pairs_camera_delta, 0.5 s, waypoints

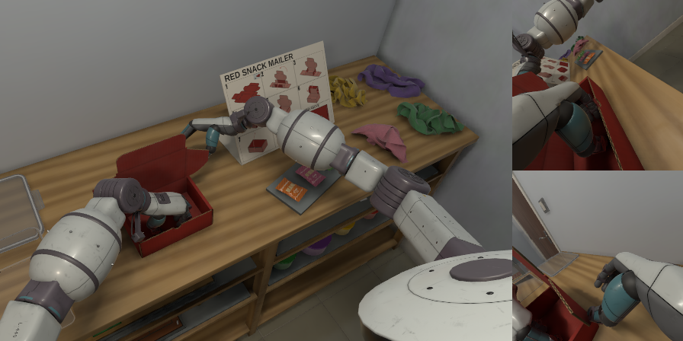R -199 -36 1248, -50 86 5, -81 -49 34, 44, tips 22 27 153, 29 92 154, 6 92 154. L -243 154 1188, -17 55 82, -83 37 -42, 41, tips 20 -27 153, 30 -87 154, 6 -89 154. Base. Camera 1034, 10 -66 -75

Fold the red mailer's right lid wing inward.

R: position x=+2 y=+3 z=-1 rotation rx=-0.6 ry=+0.1 rz=+0.6 grip=+5 thumb thumb_x=-1 thumb_y=-6 thumb_z=+0 index index_x=+0 index_y=+0 index_z=+0 middle middle_x=+0 middle_y=+0 middle_z=+0 | L: position x=-5 y=+12 z=+15 rotation rx=-0.2 ry=-0.2 rz=+0.2 grip=-16 thumb thumb_x=+1 thumb_y=-7 thumb_z=-1 index index_x=+0 index_y=+1 index_z=+0 middle middle_x=+0 middle_y=+1 middle_z=+0 | base forward=+0 left=+0 turn_left=+0.0
